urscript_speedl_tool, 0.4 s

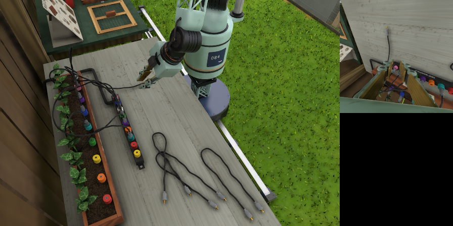R -124 783 798, -52 82 23, 27 42 -86, 27. Camera 930, 0 79 62, 100 0 0

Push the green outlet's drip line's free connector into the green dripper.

speedl(in_tool([0.079, -0.101, 0.036, 0.12, 0.79, -0.35]), a=5)
rq_move(194)
